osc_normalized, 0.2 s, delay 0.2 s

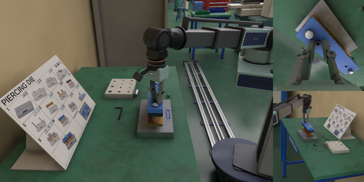R 420 674 146, 0 0 -100, 93 -36 0, 19. Base. Camera 174 1352 556, 39 -80 -46, -91 -42 -4

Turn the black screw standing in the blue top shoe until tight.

[0.020, 0.011, 0.000, 0.000, 0.001, 0.663, 0.61, 0.000, 0.000, 0.000]
